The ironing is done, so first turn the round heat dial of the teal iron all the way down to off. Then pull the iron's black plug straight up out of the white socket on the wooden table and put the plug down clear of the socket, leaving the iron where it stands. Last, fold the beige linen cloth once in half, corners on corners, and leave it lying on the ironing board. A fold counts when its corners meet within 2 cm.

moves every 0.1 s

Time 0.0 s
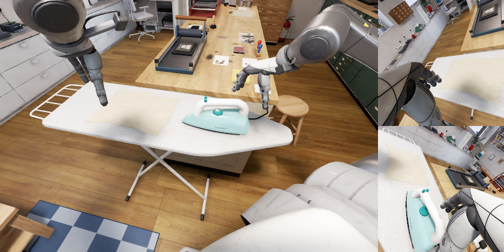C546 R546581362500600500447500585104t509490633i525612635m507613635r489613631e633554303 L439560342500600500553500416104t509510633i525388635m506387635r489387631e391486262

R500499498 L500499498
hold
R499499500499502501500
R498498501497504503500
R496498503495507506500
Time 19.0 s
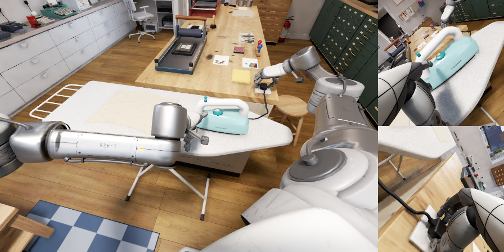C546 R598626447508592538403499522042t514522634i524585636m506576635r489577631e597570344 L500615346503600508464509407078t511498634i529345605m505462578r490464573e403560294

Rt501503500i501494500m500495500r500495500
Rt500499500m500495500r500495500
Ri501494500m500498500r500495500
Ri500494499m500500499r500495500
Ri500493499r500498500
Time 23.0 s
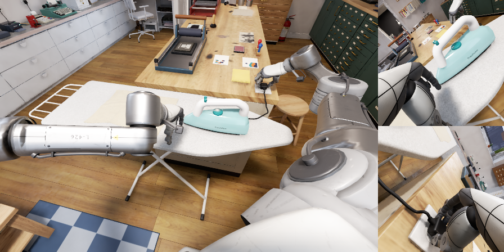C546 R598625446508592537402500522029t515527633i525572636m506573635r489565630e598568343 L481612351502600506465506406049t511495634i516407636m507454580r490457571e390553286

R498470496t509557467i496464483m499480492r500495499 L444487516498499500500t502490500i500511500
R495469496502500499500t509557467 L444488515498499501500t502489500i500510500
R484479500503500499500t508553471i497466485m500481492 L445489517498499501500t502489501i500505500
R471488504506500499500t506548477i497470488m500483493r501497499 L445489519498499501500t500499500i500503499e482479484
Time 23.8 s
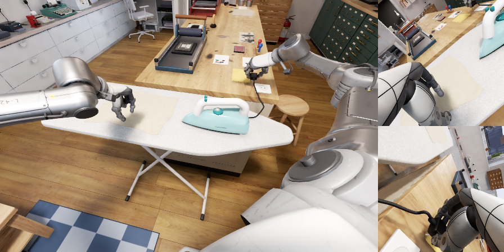C546 R580613451512586549403500523029t515527633i526572636m507573636r489562629e606561339 L436604367500600500467500406024t514479634i517424635m507453579r490456571e372539273

R476519502505499499500t509557467r500497500 L444511517
R489522501t509557467r500501501 L445512517500498501500
R498519499t509557467r500504502 L446512517e498508499
R500514498t509557467r500506502 L446512516500499500500e501508502
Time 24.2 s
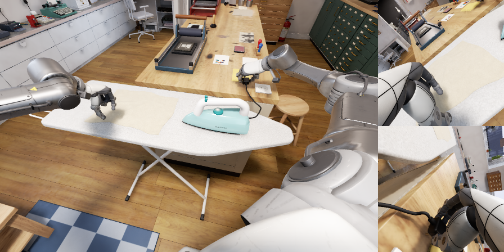C546 R574622452512584553402500522029t515528633i526572636m508573636r489561630e605566339 L414609374500600499469499405025t514478634i517421635m507453580r490457572e370542270

R500507497t509556467r500505502 L444513516500499500500
Rt509556467r500504501 L445514516500499501500
Rt509556467r500502501 L447514516500499501500
Rt509556467m498478490r500501501 L449512517500499501500
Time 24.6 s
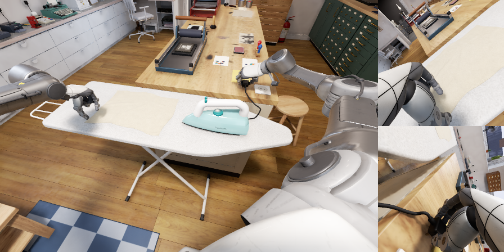C546 R574624452512584553402500522029t515528633i526572636m508573636r489562629e605568339 L394615381500600498470498405025t514478634i517421635m507453580r490457572e372549272

Rt509556467r500499500 L456510514
Rt509556467r500501501 L465507511500499501500
Rt509556467i495464483r500502501 L479505506
Rt509556466
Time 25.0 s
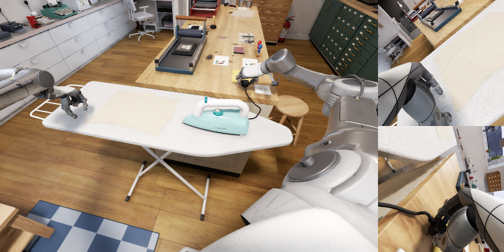C546 R574624452512584553402500522029t515528633i526572636m507573636r488561629e605568339 L376620386500600497471498404025t514478634i517421635m507453580r490457572e377555278

Rt509556466
Rt509556467 L500498498
Rt509556467
Rt509556467
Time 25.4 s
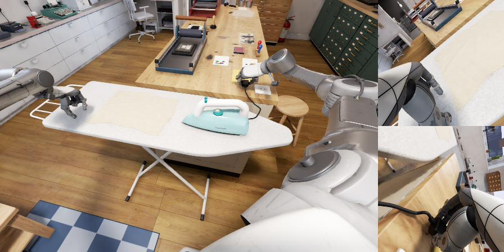C546 R574624452512584553402500522029t515528633i525572636m507573636r488561629e605568339 L376620386499600498471498404025t514478634i517421635m507453580r490457572e378555278

Rt509556467
Rt509556467 L502499498
Rt509556467
Rt509556467
Rt509556467
Rt509556467
Rt505540483i497475490m499485494 L500499498
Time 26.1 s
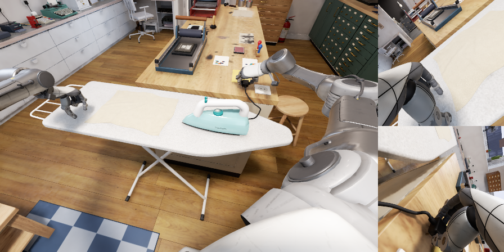C546 R574624452512584553402500522029t515528633i525572636m507573636r488561629e605568339 L376620386499600498471498404025t514478634i517421635m507453580r490457572e377554278

Rt501510498i499494499m500496499r500501500
Rt500499500i501500500m500501500
Ri501501500
Rm500501500r500502501
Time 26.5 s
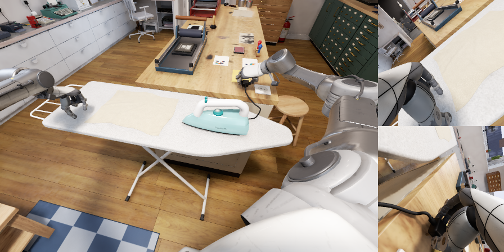C546 R574624452512584553402500522034t514525634i525574636m507575636r488561629e605568339 L376620386499600498471498404025t514478634i517421635m507453580r490457572e377554277

Rt500501500i500501500m500501500r500503501
Rt500498499i499503500m500504500r500506501
Rt499494500i500507500m500507500r500511501
R500500498t499492500i500509500m500510499r501519501
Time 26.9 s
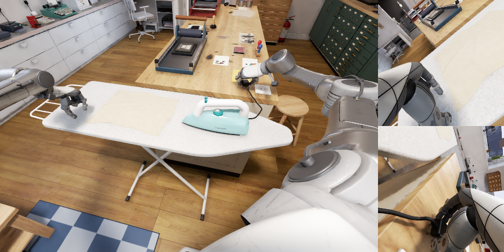C546 R574625452512584553402500522040t514522633i524578636m507579636r488567630e605568339 L376620386499600498471497404025t514478634i517421635m507453580r490457572e377554277

Rt499492500i500510499m500509499r501526501
Rt499494500i500508499m500507499r502525500
Ri500504500m500503500r500510500
Ri500501500m499500500r500498500
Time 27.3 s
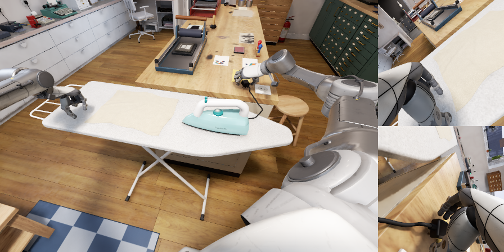C546 R574625452512584553402500522059t513514633i525588635m507589635r489595631e605568339 L376620386499600498471497404025t514478634i517421635m507453580r490457572e377554277

Rm500499500r499494501
Ri500499500r500496501
hold
Rr500499500
hold
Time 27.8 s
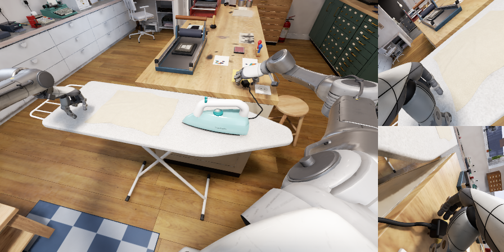C546 R574625452512584553402500522059t513513633i525587635m507588635r489589632e605568339 L376620386499600498471497404025t514478634i517421635m507453580r490457572e377554277

R500496498
R500490498
R499481498
R499472498
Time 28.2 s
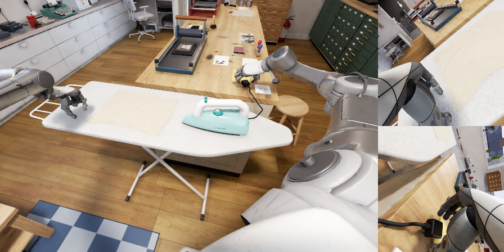C546 R574620452512584553402500522059t513513633i525587635m507588635r489588631e605566339 L376620386499600498471497404025t514478634i517421635m507453580r490457572e377554277

R500466498
R500465498
R499469498
R499482498
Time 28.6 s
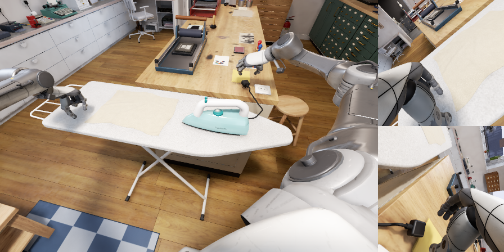C546 R574609452512584553402500522059t513513633i525587635m507588635r489588631e607558339 L376620386499600498471497404025t514478634i517421635m507453580r490457572e377554277

hold
hold
hold
R500498498
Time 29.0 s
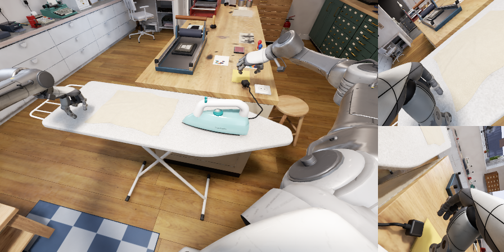C546 R574608452512584553402500522059t513513633i525587635m507588635r489588631e607558338 L376620386499600498471497404025t514478634i517421635m507453580r490457572e377554277

hold
R500497498
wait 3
Ri500501500
Rt499497501i499505501m499492497r500497499
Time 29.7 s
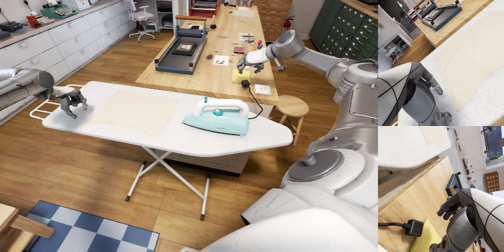C546 R574607452512584553402500522059t513513633i525588635m507588635r489588631e607557338 L376620386499600498471497404025t514478634i517421635m507453580r490457572e377554277

Rt498489502i496514502m499473484r499478492
Rt497482501i493520500m499463463r499460471
Rt497482498i493517497m500471457r500462452
Rt498488497m501487469r500480453
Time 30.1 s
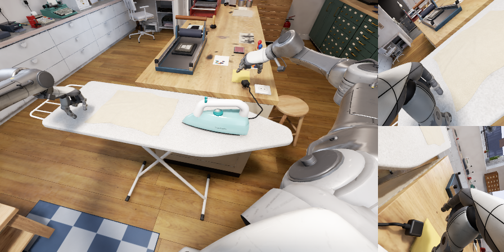C546 R574607452512584553402500522068t509495635i518608636m505550599r488548601e607557339 L376620386499600498471497404025t514478634i517421635m507453580r490457572e377554277

Rm501497485r501494475
Rt500499500r502499492
Rm500500495r501501495
R497497496499499500500t501502501i500501500r500501496
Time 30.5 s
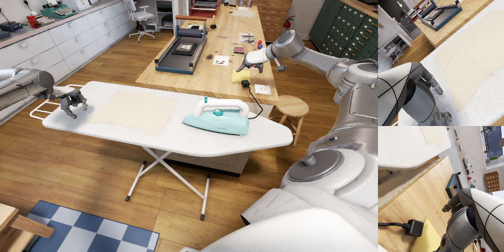C546 R574607452512584553402500522071t509490633i516607636m506547584r489542575e607557339 L376620386499600498471497404025t514478634i517421635m507453580r490457572e377554277

R487491490496495500500t501506501i500497500
R474485483493490499500t502509501i500494500
R460478475490485498500t502509500i500491499
R452475470487482497500i500491499
